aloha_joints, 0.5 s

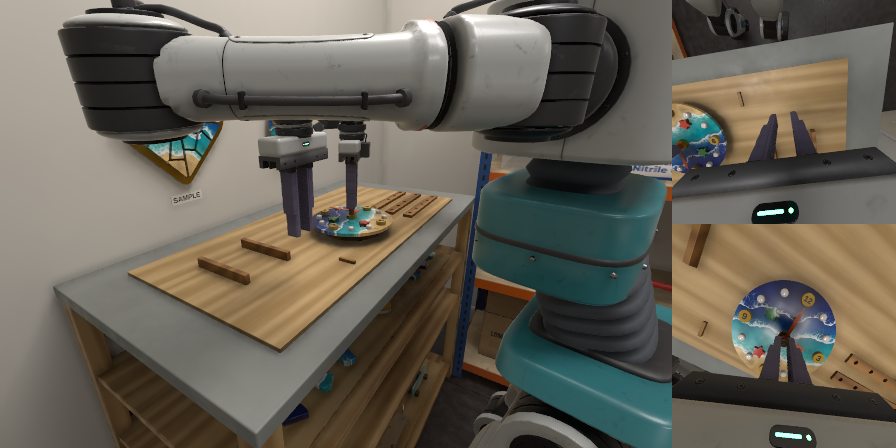R joints 90 14 -91 76 -90 88 26, 517 -41 87, 1 1 -100, 58 -82 0, 12. L joints 90 54 -85 117 93 -94 76, 400 221 122, 0 0 -100, -21 98 0, 25. Torso joints 378. Base. Camera -54 564 334, 68 -65 -35, -70 -72 -2
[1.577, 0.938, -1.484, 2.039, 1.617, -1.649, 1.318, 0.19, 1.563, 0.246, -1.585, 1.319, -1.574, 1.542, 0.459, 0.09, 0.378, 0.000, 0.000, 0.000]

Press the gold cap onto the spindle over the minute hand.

[1.578, 0.938, -1.483, 2.040, 1.619, -1.651, 1.319, 0.19, 1.568, 0.247, -1.583, 1.322, -1.568, 1.549, 0.461, 0.00, 0.377, 0.000, 0.000, 0.000]
